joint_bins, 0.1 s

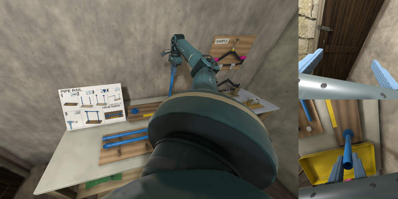R joints -43 92 65 45 -105 107 -89, 267 -756 1163, 0 0 -100, 69 -72 0, 20. L joints 1 66 48 129 52 -68 -146, 429 471 1387, 98 18 -7, 19 -98 11, 110. Torso joints 498. Base. Head -60 37. Camera 72 -76 1441, 40 -69 -60, -87 -50 0

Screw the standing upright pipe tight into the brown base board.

129 130 125 124 131 128 169 0 128 128 128 128 128 128 128 255 128 128 128 128 128 128
